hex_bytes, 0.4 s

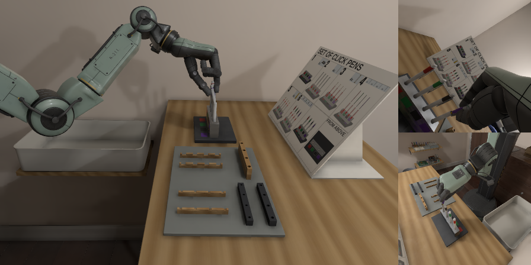R 45 242 804, 36 88 -30, 92 -30 23, 0, tips 20 44 149, 22 69 150, 8 54 76, -14 52 68. Camera 1225, 1 43 90, 100 -3 0

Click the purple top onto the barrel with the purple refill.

7F880784A7D385D838FEA800800800800800800800800800800800800
